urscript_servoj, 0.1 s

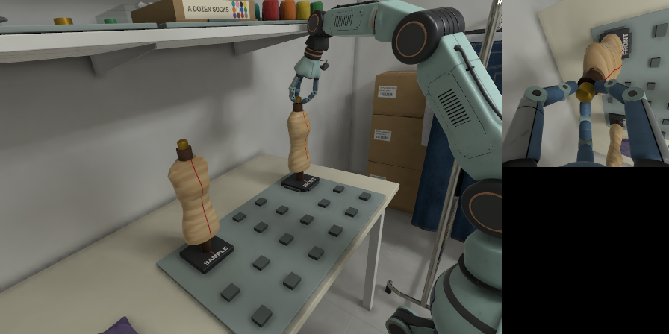R joints 16 18 58 13 73 -163, 598 -119 379, 38 6 -92, -77 57 -28, 27, tips 0 -21 146, 19 12 147, -19 11 146. Torso joints 156. Base. Camera -63 650 569, 72 -55 -41, -64 -76 -10
servoj([0.2836, 0.3120, 1.0074, 0.2194, 1.2732, -2.8386])
rq_move(206)
set_thumb([0.000, -0.021, 0.146])
set_index([0.019, 0.012, 0.147])
set_middle([-0.019, 0.011, 0.146])
set_torso([0.156])
set_base([0.000, 0.000, 0.0000])

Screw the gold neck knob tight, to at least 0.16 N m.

servoj([0.2852, 0.3109, 1.0104, 0.2220, 1.2676, -2.9294])
rq_move(236)
set_thumb([0.000, -0.017, 0.145])
set_index([0.013, 0.008, 0.144])
set_middle([-0.012, 0.007, 0.144])
